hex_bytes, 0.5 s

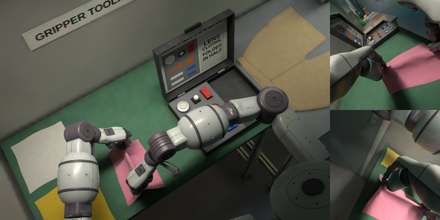R -149 1412 449, 0 100 0, -87 0 -50, 0, tips 23 60 151, 30 76 154, 6 56 152. L -253 1411 620, 0 100 0, -86 0 -50, 0, tips 21 -64 149, 30 -81 154, 6 -85 153. Base. Camera 1490, -4 87 49, 100 4 0

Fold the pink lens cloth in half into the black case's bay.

7FE7FE7C9800800800FFF8008008008008008008008008008028017CA800800800FFF800800800800800800800800800800800800
